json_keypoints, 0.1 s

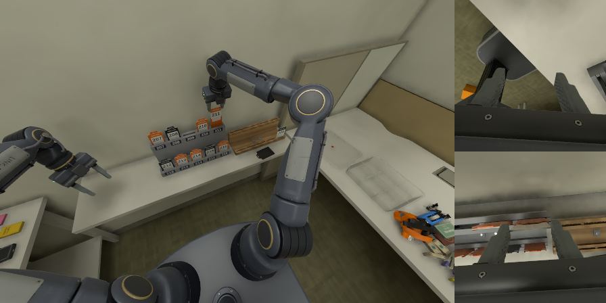R 623 -213 262, 34 0 -94, 1 -100 0, 53. L 472 315 161, -21 -23 -95, 74 -67 0, 65. Base. Camera 43 -29 685, 58 -24 -78, -39 -92 0
{"right": {"points": [581.8, -213.1, 375.1, 622.3, -176.7, 262.1, 622.9, -249.8, 262.5]}, "left": {"points": [497.0, 342.3, 274.6, 503.4, 286.2, 160.5, 440.5, 342.8, 160.6]}, "base": [0.0, 0.0, 0.000]}

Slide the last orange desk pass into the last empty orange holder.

{"right": {"points": [581.6, -213.5, 345.3, 622.2, -179.8, 232.4, 622.8, -247.1, 232.6]}, "left": {"points": [497.0, 342.5, 274.4, 503.4, 286.4, 160.4, 440.5, 343.0, 160.4]}}
